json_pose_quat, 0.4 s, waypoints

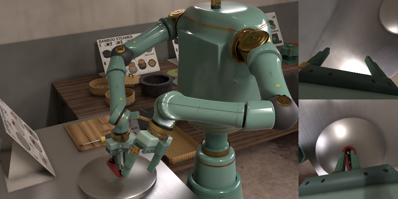R 447 0 96, 2 0 -100, 100 3 2, 16. L 521 326 299, 47 -8 -88, -84 -37 -41, 110. Base. Camera 874 1126 913, -40 -82 -41, -89 46 -3
{"right": {"position": [0.447, 0.000, 0.096], "rotation": [0.006, 0.697, 0.717, 0.005], "gripper": 0.016}, "left": {"position": [0.521, 0.326, 0.299], "rotation": [0.104, -0.797, 0.553, -0.220], "gripper": 0.110}, "base": [0.000, 0.000, 0.000]}

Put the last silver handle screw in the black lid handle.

{"right": {"position": [0.440, -0.040, 0.141], "rotation": [0.021, 0.717, 0.695, 0.055], "gripper": 0.021}}
